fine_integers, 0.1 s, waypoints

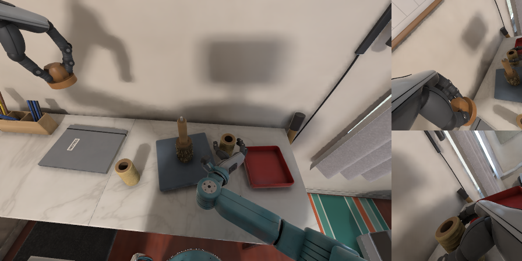R 526 -84 76, 95 17 -25, 17 -98 0, 74, tips 15 2 124, 21 91 126, 4 91 125. L 444 322 402, 0 0 -100, -91 42 0, 26, tips 16 -26 124, 21 -66 125, 4 -69 125. Base. Head 5 50. Camera 155 6 582, 64 5 -77, 8 -100 0
52563,-8416,7637,-23964,-2094,-18509,7433,1506,182,12431,2129,9119,12567,363,9111,12538,44436,32218,40156,-16936,26453,-36,2617,1573,-2611,12367,2091,-6590,12475,394,-6866,12505,0,0,0,832,8727

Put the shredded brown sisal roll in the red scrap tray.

50950,-8217,12399,-23980,-2206,-18394,9340,1507,-718,12431,2129,10119,12567,363,10110,12538,44427,32213,40176,-16934,26452,-35,1120,1867,-5491,11361,2005,-5056,11966,465,-5606,12115,-25,-1,-1,837,8686
